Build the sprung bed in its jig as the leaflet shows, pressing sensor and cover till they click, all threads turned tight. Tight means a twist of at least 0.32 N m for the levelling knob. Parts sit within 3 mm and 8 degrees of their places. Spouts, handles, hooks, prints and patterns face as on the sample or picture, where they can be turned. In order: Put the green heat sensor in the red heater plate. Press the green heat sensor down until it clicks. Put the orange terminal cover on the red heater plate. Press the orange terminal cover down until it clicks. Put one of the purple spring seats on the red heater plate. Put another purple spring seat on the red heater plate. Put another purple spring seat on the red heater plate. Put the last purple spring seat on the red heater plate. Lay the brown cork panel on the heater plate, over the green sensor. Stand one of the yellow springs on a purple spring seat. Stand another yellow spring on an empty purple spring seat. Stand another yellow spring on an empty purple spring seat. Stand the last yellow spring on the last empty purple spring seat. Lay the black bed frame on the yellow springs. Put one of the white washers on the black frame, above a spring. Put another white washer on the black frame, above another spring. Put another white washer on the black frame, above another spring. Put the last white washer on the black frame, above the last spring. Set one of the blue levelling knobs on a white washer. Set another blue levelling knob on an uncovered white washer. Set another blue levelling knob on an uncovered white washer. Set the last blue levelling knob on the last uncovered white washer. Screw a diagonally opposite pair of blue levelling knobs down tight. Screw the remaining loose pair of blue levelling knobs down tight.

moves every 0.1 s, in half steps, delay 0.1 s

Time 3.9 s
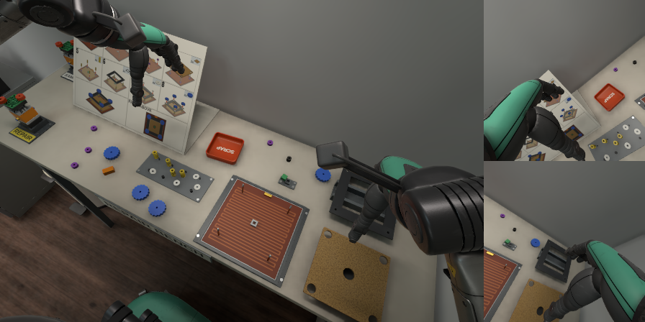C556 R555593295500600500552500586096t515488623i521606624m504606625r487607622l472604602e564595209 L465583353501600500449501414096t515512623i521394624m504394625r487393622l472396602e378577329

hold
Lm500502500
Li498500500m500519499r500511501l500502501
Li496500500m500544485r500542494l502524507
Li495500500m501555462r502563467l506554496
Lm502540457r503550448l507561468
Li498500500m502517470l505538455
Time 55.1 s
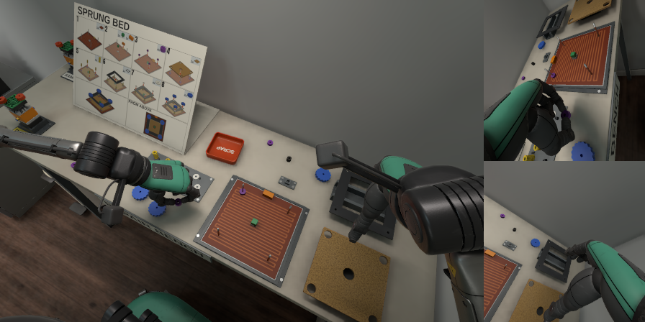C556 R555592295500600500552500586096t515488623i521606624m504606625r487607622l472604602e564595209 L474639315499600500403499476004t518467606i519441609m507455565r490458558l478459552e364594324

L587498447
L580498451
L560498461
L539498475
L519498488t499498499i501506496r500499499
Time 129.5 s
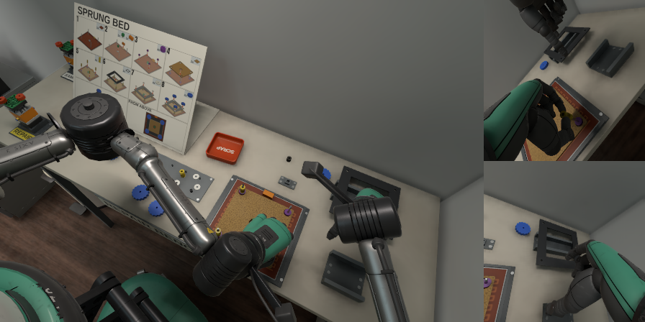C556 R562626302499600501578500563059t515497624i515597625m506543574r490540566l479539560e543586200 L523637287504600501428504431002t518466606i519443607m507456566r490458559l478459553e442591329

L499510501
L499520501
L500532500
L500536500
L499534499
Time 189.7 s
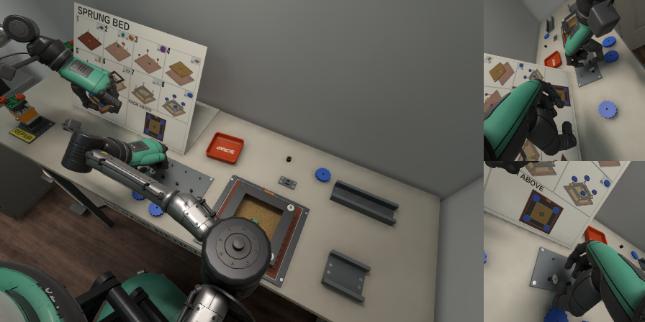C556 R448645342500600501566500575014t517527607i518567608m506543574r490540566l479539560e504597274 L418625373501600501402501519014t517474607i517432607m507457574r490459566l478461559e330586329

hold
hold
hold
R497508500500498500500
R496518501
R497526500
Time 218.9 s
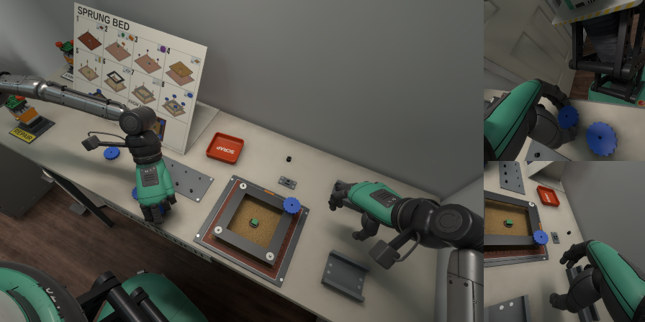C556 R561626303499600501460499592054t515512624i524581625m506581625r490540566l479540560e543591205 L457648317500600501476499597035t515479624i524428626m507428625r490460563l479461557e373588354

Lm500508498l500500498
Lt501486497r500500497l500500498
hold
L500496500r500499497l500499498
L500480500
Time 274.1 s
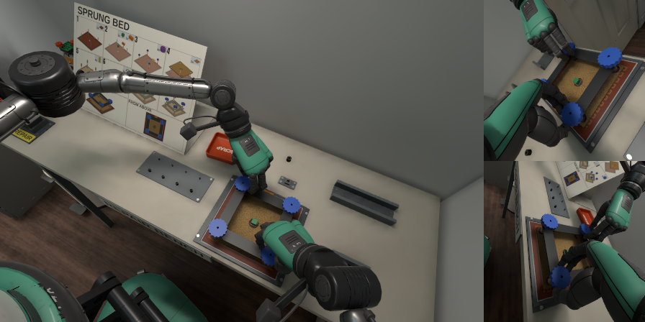C556 R523638287499600501453499588034t515522624i524572626m506571625r490541559l479541554e538591182 L511638331502600501437501578020t505467622i522428626m506436624r490457556l478458551e414586350

Rt502514497m500494498r500501498l500501498
L496496498500500500500
hold
Ri498489497r500502499 Lt509492499i500512498m500504499
hold
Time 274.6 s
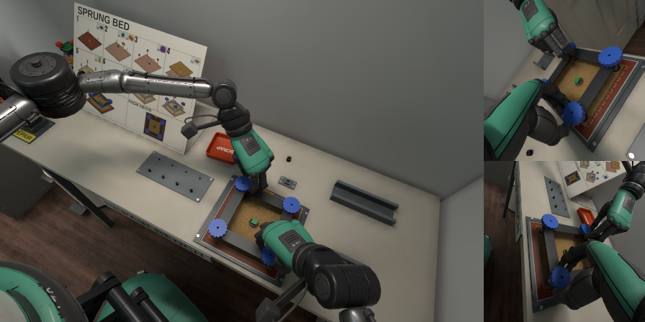C556 R523638287500600500453500588034t515522624i524572626m506571625r490541556l478542551e538591183 L512637331503600501437501578020t507467622i523428626m506437624r490457556l478458551e415586349

hold
Rt502511498i499491498m500497499
R496496498t502510498i499492498
hold
L496498498500500500500t507492498
Ri498492499
Lt506490498i499513497m500502500
hold
L499498499500500500500
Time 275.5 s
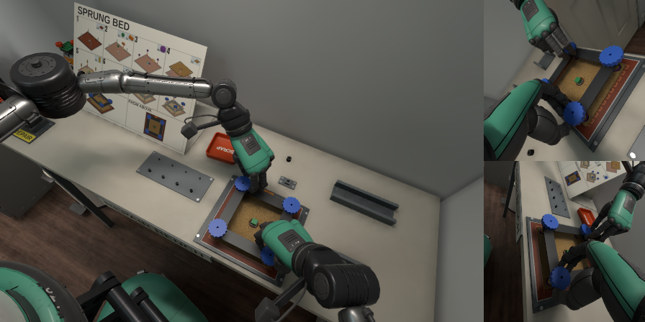C556 R523638287500600500453500588035t515521624i524571626m506571625r490543556l478542551e538591183 L512637331503600501437501578017t508467623i524429626m506441623r490457556l478458551e415586349

hold
Lt504490497i499514497m500501500
L496498498
L499498499500500500500
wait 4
Rt501505499i499496499m500499499 Lt502495499i499506499
Rt499500500i500499500m500499500 Lt500499500i500501500
Rt500499500i500501500m500501500 Lt500501500i500499500m500499500
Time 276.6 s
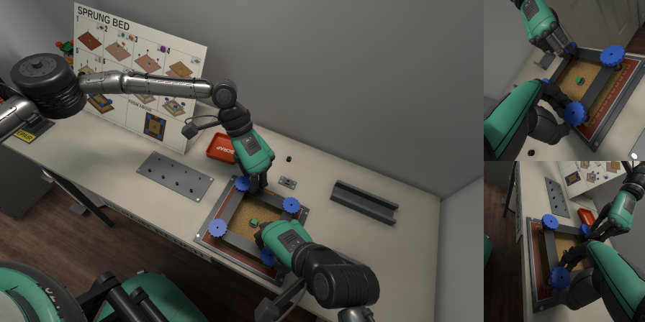C556 R523638287500600500453500588037t514520624i524572626m506571625r490543556l478542551e538591183 L512637331504600501437502578017t508467623i525429627m506442623r490457556l478458551e415586349

R499498499t500499500i500502500m500502500 Lt500502500i500499500m500498500
Rt501498500i500502500m500503500 Lt501502500i500498500m500497500
Rt501497500i500503500m500503500 Lt501503500i500498499m500496500
Rt500495500i500506500m500505500r500499504l500499503 Lt504510501i499494499m500489501r500501504l501502502
Rt500497500 Lt505516501i499491499m500483502l501503503
Rt500498500i500503499r500498507l501498506 Lt505513501i499495500r500502507l500502505
Rm500501500l500499503 Li499499500m501492501
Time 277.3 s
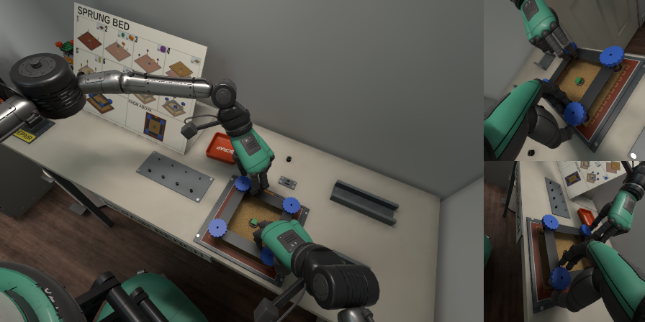C556 R523638287500600500453500588048t515515624i524579626m506577625r490542559l478541553e538591183 L512637331504600501438502578037t511478624i525422626m506430624r490458559l479460553e415586349

Rr500501503l500500503 Lt502502500r500500503l500500503
Rr500500502l500500502 Lm500498500r500500502
Rr500500502 Lm500499500r500500502l501500502
Ri500499500r500499502 Lr500500502
Rl501500501 Lr500500502l501500502
hold
Ll500500501
Rl500499501 L494500497
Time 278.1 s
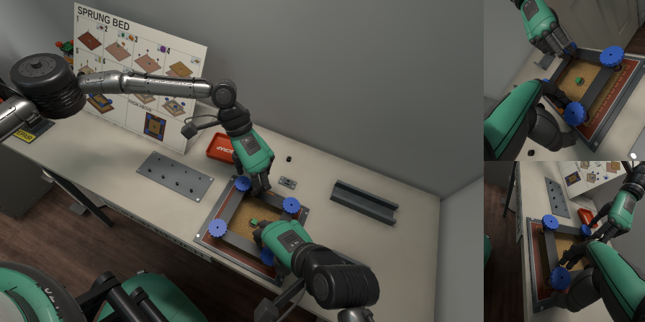C556 R523638287500600500453500588049t515515624i524579625m506578625r490541566l479540559e538591183 L512637331504600501438502578049t515485624i524421626m506421625r490459566l479461559e415586349

R500502500 L486500494500500503500
R500502500500494500500 L485500492500494503500
R500500500500482500500 L492500494499482501500
R501500499500462500500 L496500498499462501500
R501500499500438500500 L499500501500438500500e460468513
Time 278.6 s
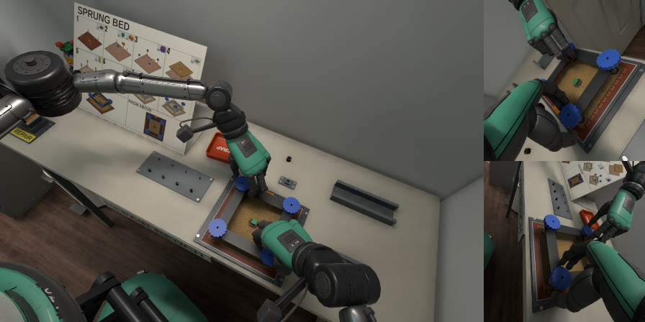C556 R523638287500600500448500585049t515515624i524579625m506578625r490540566l479539560e538591184 L510638330502600501433501574049t515485624i524421626m506421625r490459566l479461560e412586351

R500500500500424500500 L500498500499424499500
R499498501500420500500 L500498500499422499500
R500498500500422500500 L499498499499422499500e489432494
R500498500500424500500 L500498497499422499500
R500500500500424500500 L500498497497422500500e507476493
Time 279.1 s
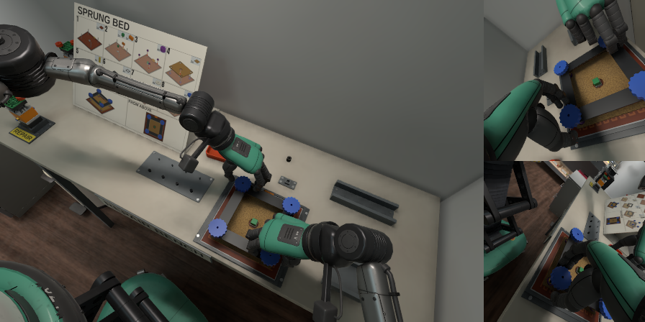C556 R523638287500600501407500536049t515515624i524579625m506578625r490540566l479539560e542595198 L510638330502600501402502519049t515485624i524421626m506421625r490459566l479461560e405574352

R500500500500420500500 L500500500497420500500
R500500503499420499500e500500571 L501500501499420499500
R500500503499436499500 L501498501501434499500
R500500500499456499500 L500498500500452500500
R500500497500476500500 L501498499500476500500
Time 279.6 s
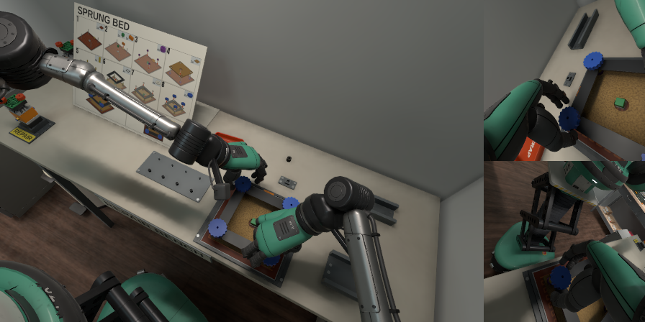C556 R523638287499600501405500469049t515515624i524579625m506578625r490540566l479539560e542597216 L510638330502600501412503453049t514485624i524421626m506421625r490459566l479461560e410569349

L500500497500492500500
hold
Lt501500500
Rt500504500i500497500m500497500 Lt501497500i500504499m500503500
R500498500t500505500i500495500m500496500 L499498499t501495500i500505499m500505500
Rt500505500m500496500 L499498496t501500500i500505500
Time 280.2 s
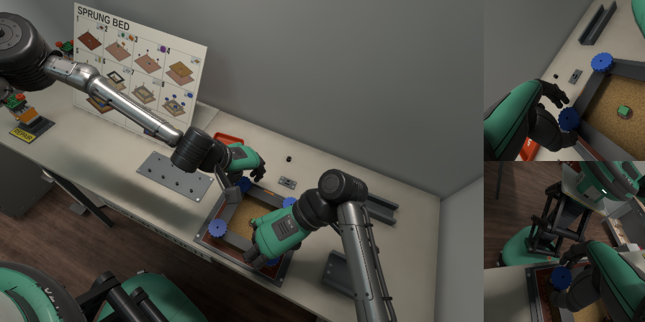C556 R523638287499600501409500459048t515515624i524578625m506578625r490540566l479539560e542597218 L510638330503600501417502444048t514485624i524422626m506422625r490459566l479461560e412569349

Rt500504500i500496500m500496500 L499498496i500504500m500505500
R500500500500504500500t500504500i500496500m500496500 L500500497500502500500i500504500m500505500
R500500500500514500500t500504500i500501500m500501500 L500500500500514500500i500505500m500505500
R500500500500528500500t500499500i499500500m501500500 L500500500500530500500m500505500e481498506
R500500500500552500500t501505499i499497500m500497499l500500499 L500500500501552501500i500504500m500499500
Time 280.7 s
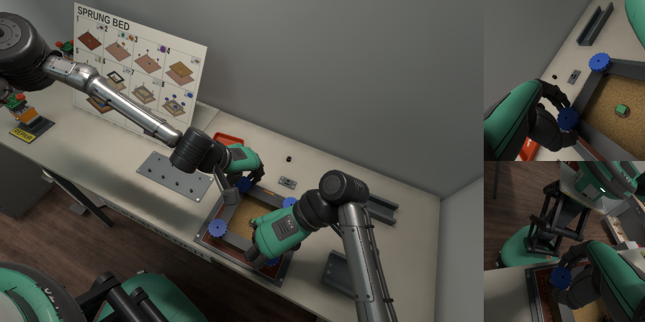C556 R523638287499600501407500463037t515521625i524574625m506574625r490540566l479539560e542597217 L510637329502600501415502447041t515485624i524429625m506430625r490459566l479461560e411569349

R500500500500572500500t501510498i499493499m500494499r500500497l501500497 L499500499501572501500t500497500i500501500m500501500
R501498499500580500500t502514497i499493499m500493498e501488431 L499500499500578500500t500492499i500502499m500502499r500500498l500500499
R500498500500578500500r500500497l501501497 L497500500500578500500t500487499i499505499m500506499r500500497l501500497
R500498500500576500500t501513497i499492498m500493498r500500497l501501497 L497500500500576500500t501487498i499507498m500507498
R499498499501576499500t501511498i499493499m500494499 L499500501500576500500r500500497l501499497
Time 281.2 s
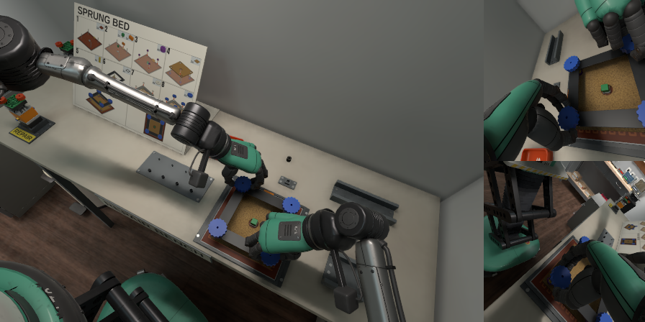C556 R523638287500600500403500523035t515523624i524573625m507573625r490540563l479539557e542596202 L510637329502600501400502505036t515481624i524430625m506431625r490459565l479461558e405572352

R499498499501578499500t501509498i499494499m500495499r500500497l500500498 L499500501500580500500t501487498i499510498m500509497r500500497
R500498500501582501500r500500497l500500498 L499500501501582501500t500487498r500500497l500500498
R500498500501584501500l500500498 L499500501503584500500r500500497l500500498e547538486
R500498500500584500500i500495499m499496499r500501498l500501498 L499500501501586499500t499487498l500500498
R500498500500582500500 L497500503501586501500r500499497l500499498
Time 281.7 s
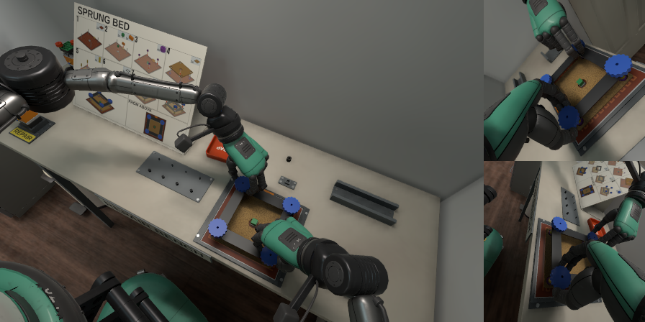C556 R523638287500600500443500582035t515522624i524573625m507572625r490540559l479540553e538592185 L510638329502600501428501570035t516480624i524430625m507432625r490460560l479461554e411585351

R499498501500582500500 L497500503501584501500t499488498i499509498m499507498r500500498e578510461
R499498501500572500500t500504500i499498500m500498500 L497500503501572501500t500495499i500504499m500503499r500500499
R500498500501554499500t500499500i499500500m501500500r500499501l500499501 L498500504503554500500t501500500i500501500m500501500r500501502l500501501
R500498500500524500500t500499500i500501500m501501500 L498500504501524501500t501501500i500499500m500499500r500500502
R499498501500492500500t500499500i500502500m500502500 L498500504501492501500t500502500i500499500m500499500
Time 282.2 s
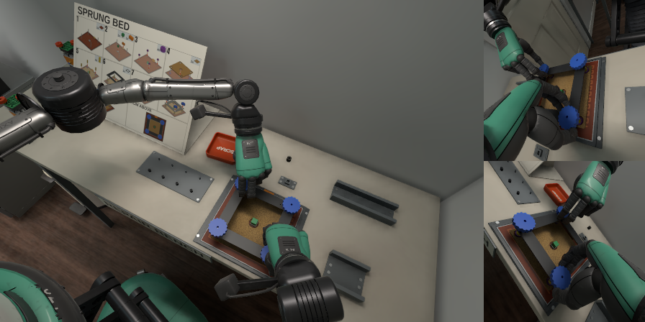C556 R523638287500600501505499600037t515521624i524573625m506573625r491541558l479540552e536590178 L510638329503600500487501599036t516481624i524429626m507431626r490460558l479460553e427588342

R499500501500460500500t500498500i500503500m500502500 L497502503501460501500t500502500i500499500m500498500
R500500500500434500500t500496500i500504500m500504500 L499500501501434501500t500504500i500497500m500497499e435492539
R500500500500420500500t500495500i500504500m500505500r500500503l500500502 L499500501500420500500t499505500i499492500m500491499r500500502l501500502
R500498500500416500500r500500504 L499498501500414500500t499503500m500490499l501500503
R500500500500416500500r500499503l500500504e518512549 L500498500499414499500t499501500i500496500m500495500l500500503e434468526
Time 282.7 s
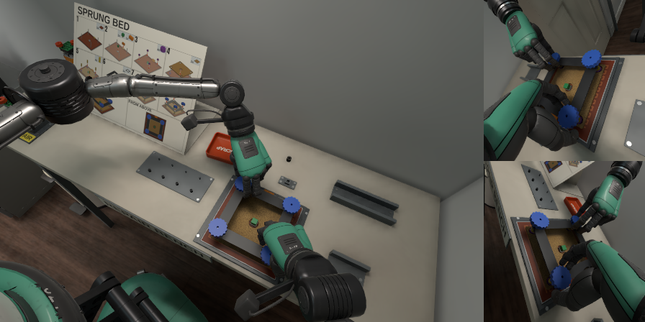C556 R523638287500600501467499594046t515517624i524578625m507577625r491540559l478540553e537591180 L510638330502600501451500587046t516485624i524424626m507425625r490459560l479461554e417587348

R500500500500416500500r500500502 L500498497499416499500r500500502l500500503
R500498500500418500500r500500502l500500503 L499500499499420499500
R500498500500422500500t500499500 L499498499499422499500i500501500r500500502l500500502e474444502
R500500500500424500500r499500502l500500502 L499498499499422499500r500500502l500500502
R500500500500424500500r499500502l501500502e509508571 L499498499497424500500e502458493
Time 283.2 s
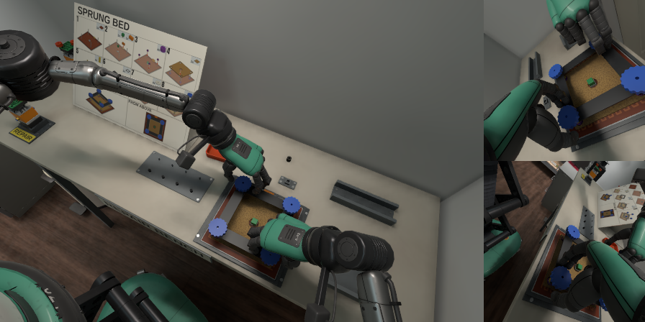C556 R523638287500600501411499546049t515515624i524579625m507579625r491540564l478539558e541595195 L510638330502600501404502530051t515486624i524420626m507420625r490460564l479461558e405576352

R500500500499422499500t501502500i500499500m500499500 L500498497497422500500r500500502
R501500501499420499500t501506500i500497500m500497500r500501500l501500500 L501500499499418499500t500495500i500503500m500502500r500500501l500500499
R500500500500426500500t500504500i500496500m500496500r500500501 L501500501500424497500t500499500i500501500m500501500l501500500
R500500500500440500500t500504500i500495500m500495500 L501498501500438500500t500495500i500506500m500505500
R500500500499464499500t500504500i500495500m500495500r500500501 L501498499500462500500t500496500i500506500m500505500
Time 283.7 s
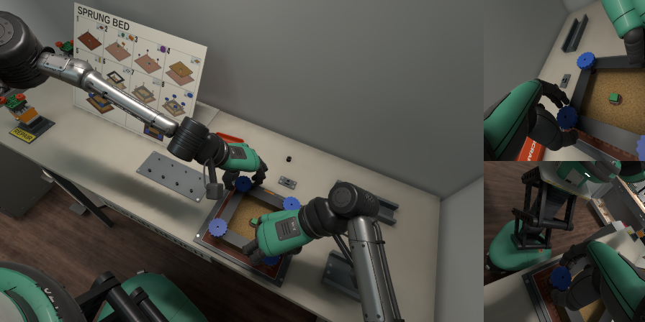C556 R523638287499600501403499477043t515519624i524577625m507577625r490540565l479539559e542597214 L509638329503600501408503461047t515484624i524423626m507421625r490460566l479461559e408569350

R499500501499496499500i500495500m500495500 L500500497500494500500i500506500m500505500
R500500500501528499500t500504500i500495500m500499500e504492477 L499500499501528501500t500501500i500506500m500505500
R500500500501558499500t500503499i500498499m500498499r500500499 L499500501501558501500i500506500m500505500
R500500500500576500500t501509498i499497499m499495498r500500497l500500498 L499500501500574500500i500502499m500505500
R500500500500580500500t502514497i499494499m499492498 L499500501500578500500t500497500i500503499m500501500
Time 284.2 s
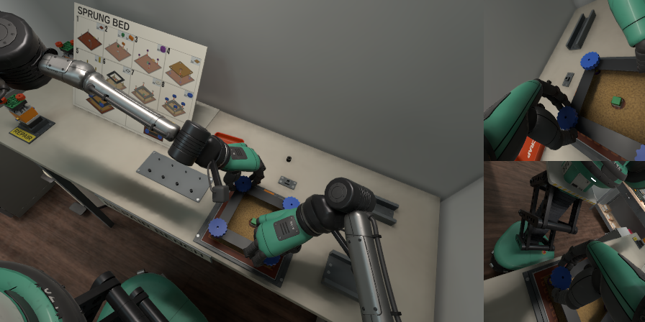C556 R523638287500600501402500482037t515521625i524572626m507574626r490540566l479539559e542596212 L510638329502600501406502466038t515482624i524430626m507428625r491460566l479461560e408570350

R500498500500578500500r500500497l501500497 L499500499500578500500t500491499i499506499m500502499r500500498l500500499
R500498500500576500500t500511498r500500497 L499500499500578500500t501485498i499509498m500505498r500500497l500500497
R500500500501576501500t500508499i499495499m500494499r500500497l501500498 L500500500500578500500t501485497i499510498m499506498
R500500500503578500500t500509499i499494499r500500497l500500498e487478433 L500500503500580500500t501485497i499511498m499507498r500500497l501500497
R500498500501580499500t500510498i499495499r500500497l500500498 L500500503500582500500r499500497
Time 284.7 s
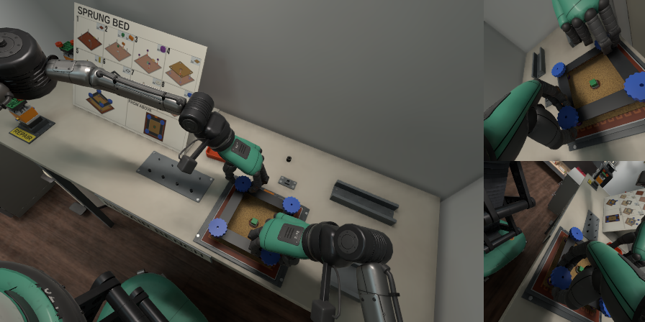C556 R523638287500600500414500551035t516522624i524572625m506572625r490540561l479540556e541595194 L510638329502600501406501535035t515480624i524430626m506430625r491460563l479461557e405579353

R500500500500584500500t500512498i499494499m500494498l500500498 L500500503501584499500m500507498l500500498e549536485
R503500500500584500500t500513497m500493498r500501498l500501498 L500500503503584500500r500500497l500500498
R503500500500584500500t500511498m500494498r500501498l500501498 L500500503503584500500
R501500501501582501500t500510498i499495499m500495498 L500500503501582501500t500489498i499509498m500506499l500500498
R501500501501568501500t500503500i500498500m500498500r500500501l500499500 L500500503501568501500t500496499i499503499m500502499r499500500l500499500
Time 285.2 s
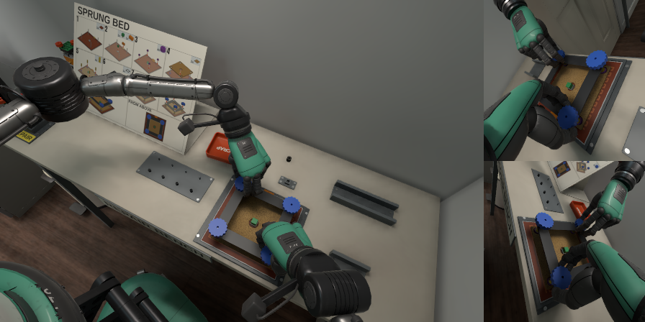C556 R523638287500600500473500596035t516522624i524572625m506572625r490540558l479540552e537590180 L509638329503600500456501590035t516480624i524430626m506430625r490460559l479461554e418588348

R503500500500548500500t500499500i500501500m500501500r500499501l500499501 L501500501503550500500t500501500i500499500m500499500r499500502l500500501e552492468
R501498501500518500500t500499500i500501500m500501500 L500500503503518500500t500501500i500499500
R500500500500486500500t500498500i500502500m500502500 L500500503501486501500t500501500i500498500m500498500r500500501
R500500500499454499500t500498500i500503500m500503500 L499500501501454501500t500502500i500498500m500498500
R500500500499430499500t499495500i500505500m500505500r500500501l501500501 L500500503500430500500t500505500i500495500m500495500l500500501
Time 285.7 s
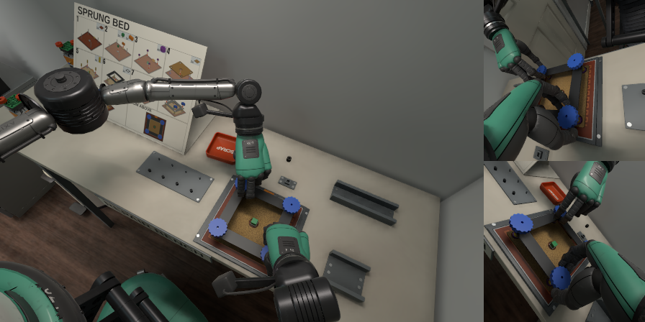C556 R523638287499600501503499600039t516520625i524574626m507574626r490539558l478540553e536589178 L509638329502600500485500599039t516482624i524428626m506428625r490460561l478461555e427588343

R499500501500418500500t499495500i500505500m500505500r500500504 L499500501499418499500t499505500i499490499m500494500r500500502l500500502e422488539
R499500501501416501500r500500503l500501504 L500500500499416499500t499502500i499491499r500499504l501501502
R500498500500416500500r500500502l500500504 L500498497499416499500i500497499l501501502
R500498500500416500500r500500502 L500500497499416499500i500502500r500500502l501500502e447456516
R500500500500418500500i499500500l500500502e517512566 L499498499499420499500r500500502l500499503
